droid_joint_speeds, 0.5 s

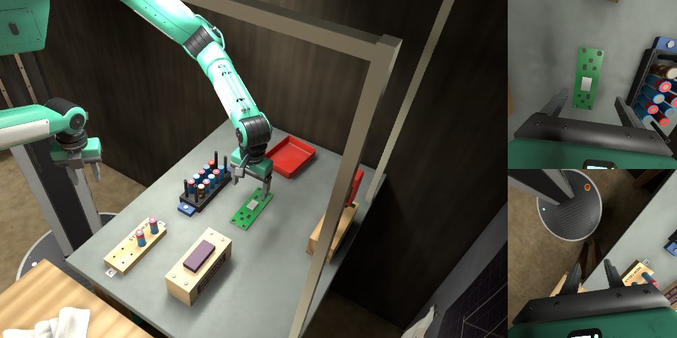R joints 67 -9 -124 104 -122 69 -41, 239 119 136, 0 0 -100, 21 98 0, 45. L joints -13 44 1 93 44 -80 125, 394 537 83, 0 0 -100, -84 -55 0, 90. Torso joints 932. Camera 1068 178 903, -63 34 -70, 43 90 6

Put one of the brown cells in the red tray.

[0.00, 0.00, 0.00, 0.00, 0.00, 0.00, 0.00, 0.59, -0.66, 0.00, 0.37, 0.66, 0.01, -0.08, 0.21, 0.19, 0.000]
